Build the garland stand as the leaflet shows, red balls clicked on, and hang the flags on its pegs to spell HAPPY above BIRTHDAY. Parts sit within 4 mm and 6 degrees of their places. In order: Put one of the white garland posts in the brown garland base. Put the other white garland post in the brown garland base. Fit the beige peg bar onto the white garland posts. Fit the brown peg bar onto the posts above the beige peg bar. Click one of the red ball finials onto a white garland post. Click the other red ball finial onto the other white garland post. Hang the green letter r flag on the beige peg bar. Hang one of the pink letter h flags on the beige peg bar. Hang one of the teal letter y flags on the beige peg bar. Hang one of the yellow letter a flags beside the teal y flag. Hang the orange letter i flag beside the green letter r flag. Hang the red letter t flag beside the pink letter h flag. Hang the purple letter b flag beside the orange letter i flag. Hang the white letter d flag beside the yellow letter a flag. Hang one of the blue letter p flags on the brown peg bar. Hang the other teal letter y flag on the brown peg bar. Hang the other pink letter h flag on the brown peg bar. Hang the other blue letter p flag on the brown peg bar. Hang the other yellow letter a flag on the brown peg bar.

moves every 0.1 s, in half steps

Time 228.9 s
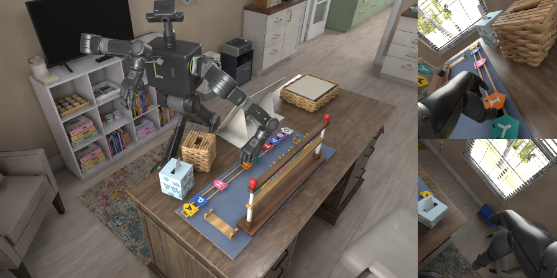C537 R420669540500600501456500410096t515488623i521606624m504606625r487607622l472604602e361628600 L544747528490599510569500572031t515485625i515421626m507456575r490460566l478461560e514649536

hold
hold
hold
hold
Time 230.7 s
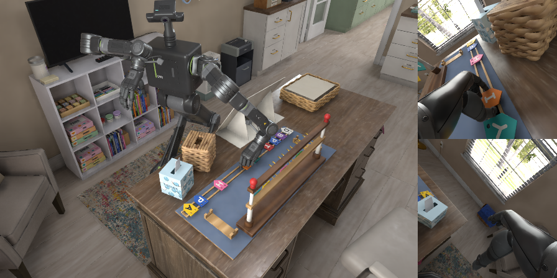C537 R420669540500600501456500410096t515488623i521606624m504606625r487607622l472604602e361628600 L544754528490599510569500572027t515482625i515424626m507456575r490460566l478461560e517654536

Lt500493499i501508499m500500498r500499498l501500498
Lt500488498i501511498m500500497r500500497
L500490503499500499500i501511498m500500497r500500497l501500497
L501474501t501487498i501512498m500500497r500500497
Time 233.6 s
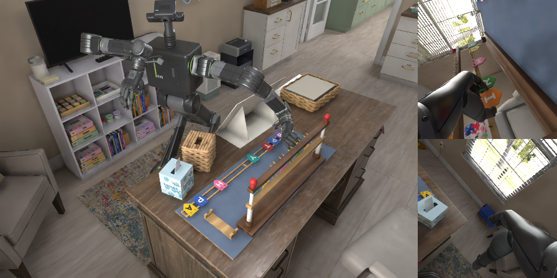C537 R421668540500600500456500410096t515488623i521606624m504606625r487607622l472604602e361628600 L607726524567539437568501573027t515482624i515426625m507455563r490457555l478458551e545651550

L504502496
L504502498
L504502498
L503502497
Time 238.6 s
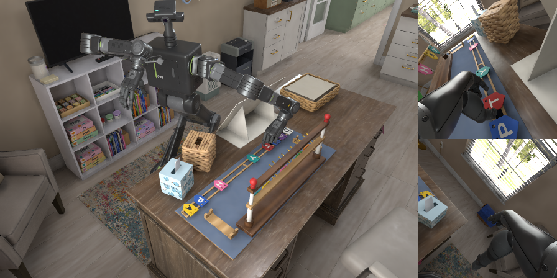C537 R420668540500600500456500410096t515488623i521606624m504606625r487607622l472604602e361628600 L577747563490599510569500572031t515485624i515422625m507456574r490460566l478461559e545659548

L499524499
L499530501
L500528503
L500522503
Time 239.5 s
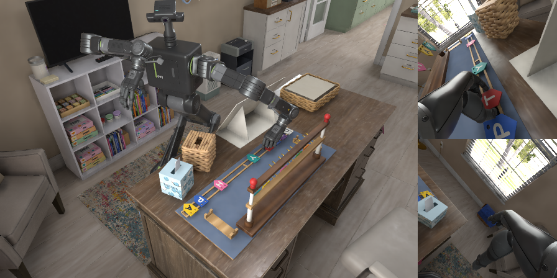C537 R421668540500600500456500410096t515488623i521606624m504606625r487607622l472604602e361628600 L577754563490599510569500572031t515485624i515422625m507456574r490460566l478461559e548661550

hold
Lt500495500i500505500
Lt500498500
Lt501493499i501507499m500500498r500499498l501500499
Lt501489498i501512498m500500497r500500497l501500497
L499492499t501488498m500500497r500500497
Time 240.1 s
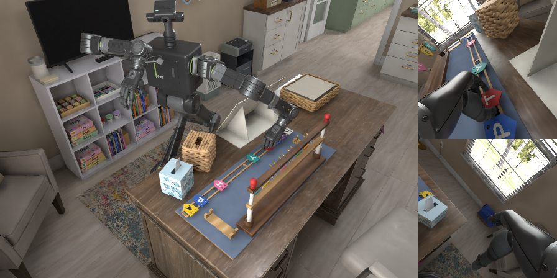C537 R421668540500600500456500410096t515488623i521606624m504606625r487607622l472604602e361628600 L577754563490599510569500572026t515482624i515425626m507456572r490460564l479461558e548661550

L500474497499500499500t501487498i501513498m500500497r500500497l501500497
L499458486493500493500m500500497r500500497
L500446465484500482500m500500497r500500497l500500498e454470471
L499450442475500471500m500500497r500500497l500500498
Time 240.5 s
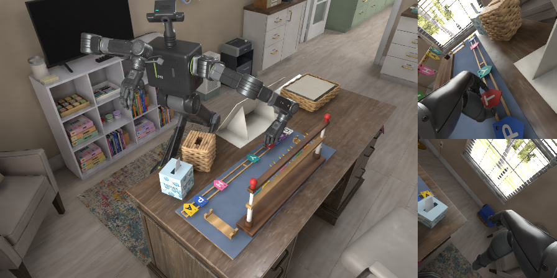C537 R421668540500600500456500410096t515488623i521606624m504606625r487607622l472604602e361628600 L578746559496600504569500572026t515482624i515426626m507456568r490460561l479461555e543657547

L501460425467500465500
L502470418462500462500m500500497r500499497l500499498
L504474416462500459500
L504476416462500459500m500500497l500499498
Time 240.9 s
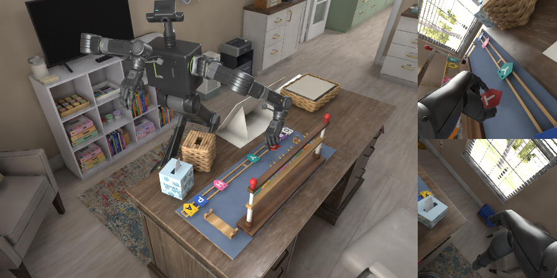C537 R420668540500600501456500410096t515488623i521606624m504606625r487607622l472604602e361628600 L579738541523595479569500572026t515482624i515426626m507456565r491459557l479460552e532649542

L504476416462500459500m500499498r499499499
L504476416462500459500
L502476418462500459500
L504478419462502459500t500488498r500498499l500499499
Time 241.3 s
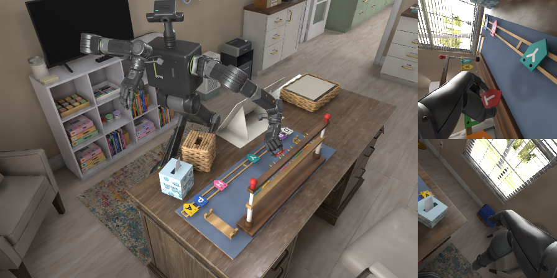C537 R420668540500600501456500410096t515488623i521606624m504606625r487607622l472604602e361628600 L581732522548575455569500572027t515482624i515426626m507455563r490459557l478459551e525644540

L504480422464502462500
L504482430468500467500
L503486443473500473500
L503490459479500478500
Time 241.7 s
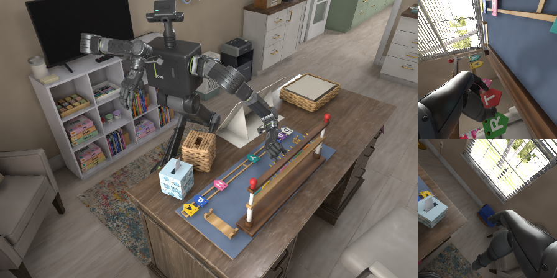C537 R420668540500600501456500410096t515488623i521606624m504606625r487607622l472604602e361628600 L583727506563549440569500572027t514482624i515426626m507455563r490457556l478458550e522646539

L502492472485500484500
L501496484490500491500
L500498494
L500500500
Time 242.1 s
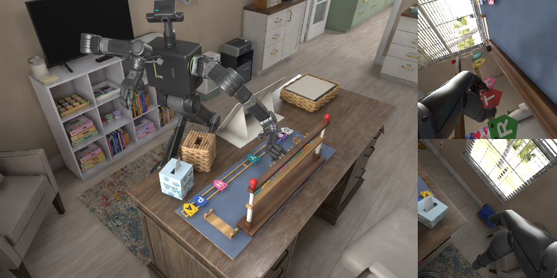C537 R420669540500600501456500410096t515488623i521606624m504606625r487607622l472604602e361628600 L584726502567539437569500572027t514482624i515426626m507455563r490457556l478458550e522647539

hold
hold
L500502500
L501502499
L503502497499500501500
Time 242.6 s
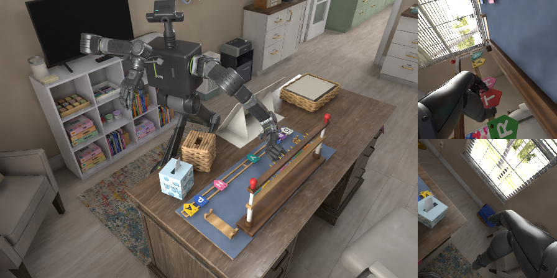C537 R420668540500600501456500410096t515488623i521606624m504606625r487607622l472604602e361628600 L584726501566539436569500572027t514482624i515426626m507455563r490457556l478458550e522647539

L504502496
L504502496
L504502498
L503502500
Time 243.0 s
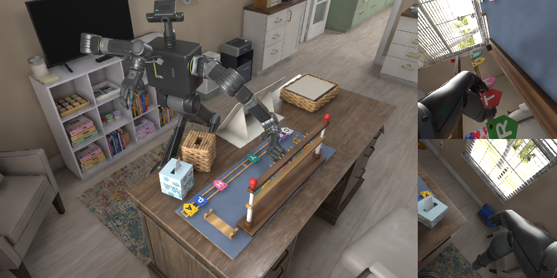C537 R420668540500600501456500410096t515488623i521606624m504606625r487607622l472604602e361628600 L585726500566539436569501572027t514482624i515426626m507455563r490457556l478458550e523648539

L503502497
L503502497
L504500498
L503500500
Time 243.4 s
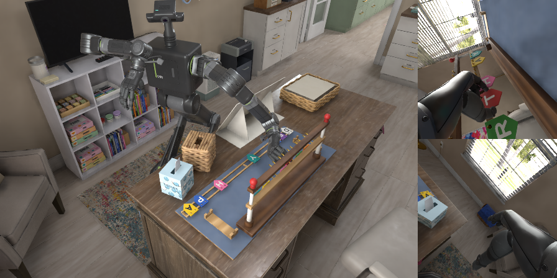C537 R420669540500600501456500410096t515488623i521606624m504606625r487607622l472604602e361628600 L586726499566539436569501572027t514482624i515426626m507455563r490457556l478458550e523648539

hold
hold
L501502499
L506502497
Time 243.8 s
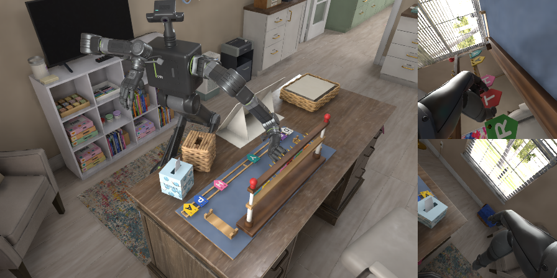C537 R420668540500600501456500410096t515488623i521606624m504606625r487607622l472604602e361628600 L586726498566539436569501572027t514482624i515426626m507455563r490457556l478458550e523648539

L507502495
L507504495
L507504495
L506504497
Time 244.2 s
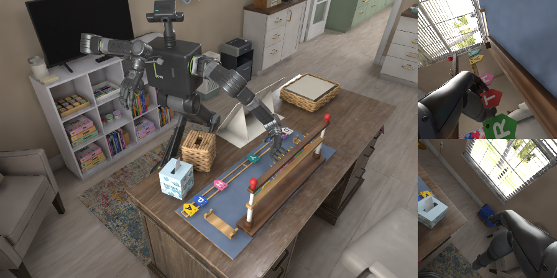C537 R420668540500600501456500410096t515488623i521606624m504606625r487607622l472604602e361628600 L588727497566539436569501572027t514482624i515426626m507455563r490457556l478458550e524649539

hold
hold
hold
Lt500494499i501506499
Lt499500500i500501500
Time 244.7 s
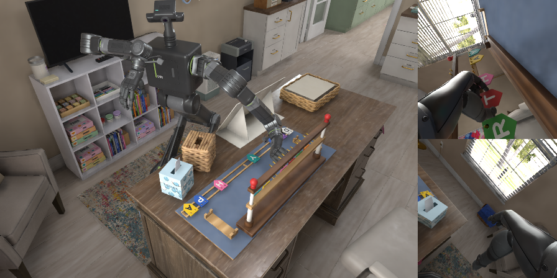C537 R420668540500600501456500410096t515488623i521606624m504606625r487607622l472604602e361628600 L588727497566539436569501572027t514482624i515425626m507455563r490457556l478458550e525650539

Lt500501500i500499500
Lt500501500i500498500
Lt500502500i500498500
Lt500503500i500497500
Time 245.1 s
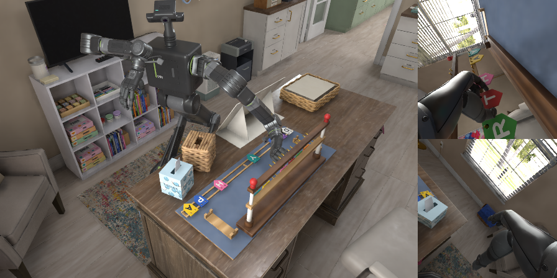C537 R420668540500600501456500410096t515488623i521606624m504606625r487607622l472604602e361628600 L588727497566539436569501572031t514484624i515423626m507455563r490457556l478458550e525650539

Lt500502500i500498500
Lt501500500m500501504r500502504l500501504
L492500509m500502507r500501503l500501503
L478498524501500501500m500502508r500502506l501502506
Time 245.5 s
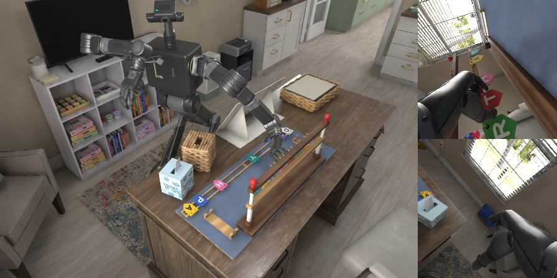C537 R420669540500600501456500410096t515488623i521606624m504606625r487607622l472604602e361628600 L588727497566539436569501572032t514485624i515421626m507456567r490458559l478459553e524649539

L474500549507500507500m500500506r500500504l500500503
L481506580516500515500m500499504r500501503l500500503
L497514603525500526500r500500502l500500502
L515520614533500535500r500500502
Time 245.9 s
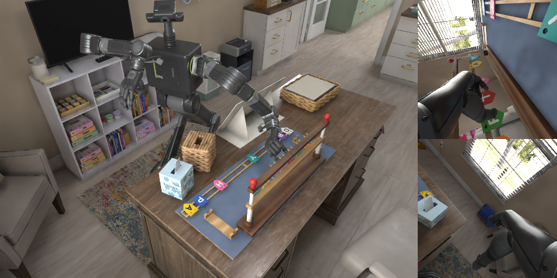C537 R420669540500600501456500410096t515488623i521606624m504606625r487607622l472604602e361628600 L584729515560556443569500572031t515485624i515421626m507456573r490459563l478460558e524646540

L526524619537500540500r500500502
L529526622538500541500r500500502l501500501
L529526622538500541500
L529526622540500542500e559534525
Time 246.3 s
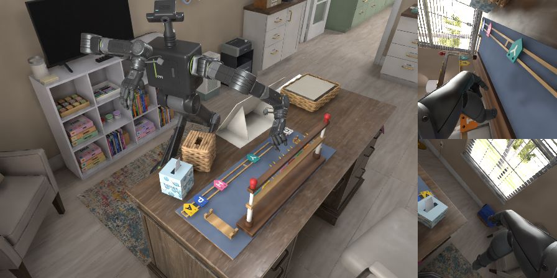C537 R421668540500600501456500410096t515488623i521606624m504606625r487607622l472604602e361628600 L589735537542581459569500572032t515485624i515421626m507456574r490459565l479460559e535649544

L529528622541500541500r500501501l500501501e562540530
L530528620540500539500e570542540
L530528618537500540500e571542549
L529528613537500540500
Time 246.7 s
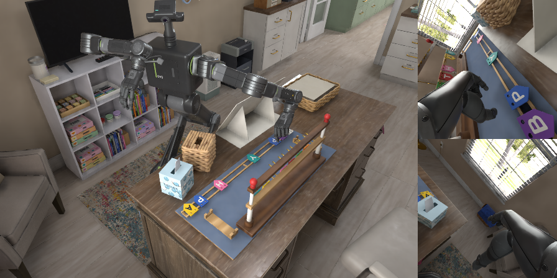C537 R421668540500600500456500410096t515488623i521606624m504606625r487607622l472604602e361628600 L595742567512599488569500572032t515485624i515421626m507456574r490460566l479461560e550659552

L524526601534500534500
L519520583528500526500
L514516562519500520500
L510512545515500516500
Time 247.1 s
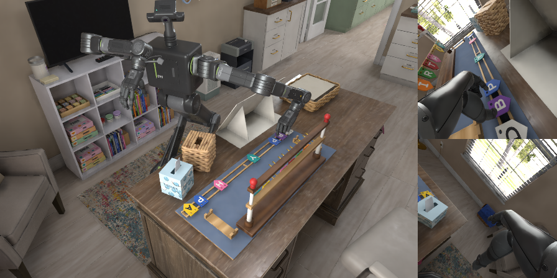C537 R421668540500600500456500410096t515488623i521606624m504606625r487607622l472604602e361628601 L599745582494600505570500572032t515485624i515421626m507456574r490460566l479461560e562664564

L505508530510500509500
hold
L499502501
hold
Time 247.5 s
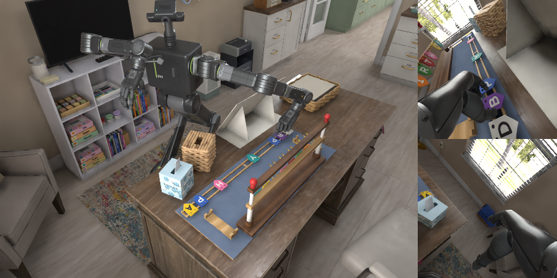C537 R421668540500600500456500410096t515488623i521606624m504606625r487607622l472604602e361628601 L599746586490599510569500572032t515485624i515421626m507456574r490460566l479461560e564665567

hold
hold
L499502499
L497502497
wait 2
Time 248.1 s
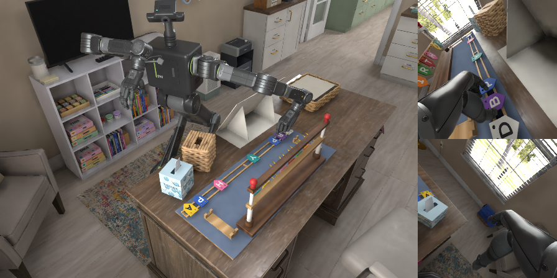C537 R421668540500600500456500410096t515488623i521606624m504606625r487607622l472604602e361628600 L599746586490599510570500572032t515485624i515421626m507456574r490460566l479461560e564665567

hold
L500514500
L500526500
L500530500
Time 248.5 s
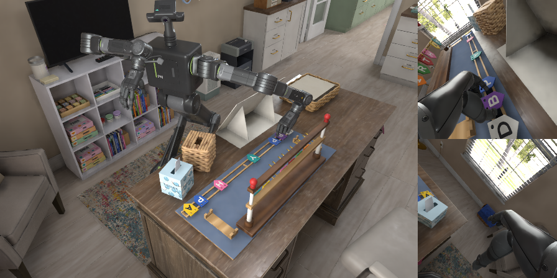C537 R421668540500600500456500410096t515488623i521606624m504606625r487607622l472604602e361628600 L600749586490599510570500572032t515485624i515421626m507456574r490460566l479461560e565665568

L500526500
L499522501
L499518501
hold
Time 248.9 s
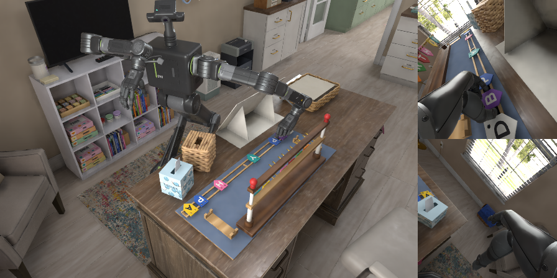C537 R421668540500600500456500410096t515488623i521606624m504606625r487607622l472604602e361628600 L600754586490599510570500572032t515485624i515421626m507456574r490460566l479461560e567666571

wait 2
L497502500t500495500i500506500
hold
Lt500495500i500506500
Lt501497499i501504499
